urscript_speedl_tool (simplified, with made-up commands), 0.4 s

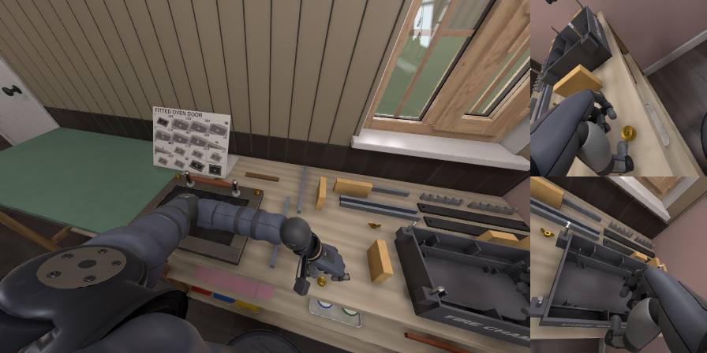R 502 416 92, 0 100 0, 60 0 80, 18, tips 17 24 106, 17 70 107, 7 44 74, -10 40 66, -21 39 60. L 170 568 185, -1 100 0, -99 -1 16, 23, tips 17 -20 107, 16 -73 108, 6 -43 74, -10 -40 66, -22 -39 59. Base. Head 28 42. Camera 598, 0 67 74, 100 0 0

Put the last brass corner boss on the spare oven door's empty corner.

right: speedl(in_tool([0.000, 0.000, 0.000, 0.00, 0.00, 0.00]), a=5)
right: rq_move(208)
right: set_thumb([0.000, 0.000, 0.000])
right: set_index([0.000, 0.000, 0.000])
right: set_middle([0.000, 0.000, 0.000])
right: set_ring([0.000, 0.000, 0.000])
right: set_little([0.000, 0.000, 0.000])
left: speedl(in_tool([0.000, -0.001, 0.013, 0.00, 0.00, 0.00]), a=5)
left: rq_move(194)
left: set_thumb([0.000, 0.000, 0.000])
left: set_index([0.000, 0.000, 0.000])
left: set_middle([0.000, 0.000, 0.000])
left: set_ring([0.000, 0.000, 0.000])
left: set_little([0.000, 0.000, 0.000])
set_base([0.000, 0.000, 0.000])
set_head([0.00, 0.00])
